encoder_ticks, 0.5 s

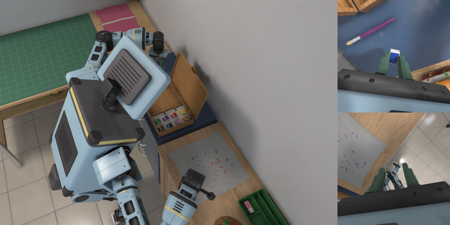R joints 133 100 -85 134 -79 105 -105, 303 -438 176, 1 0 -100, -64 -77 -1, 42. L joints 118 64 -90 89 89 -89 -104, 535 439 81, 0 1 -100, -78 62 1, 21. Torso joints 372. Base. Camera 31 -759 1445, 25 50 -83, 91 -42 1
3566,3183,1081,3569,1150,3238,856,42,3388,2776,1026,3059,3056,1038,870,21,372,0,0,2048

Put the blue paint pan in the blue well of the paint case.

3566,3183,1081,3569,1150,3238,856,42,3437,2747,1038,3178,3084,984,1095,0,372,0,0,2048
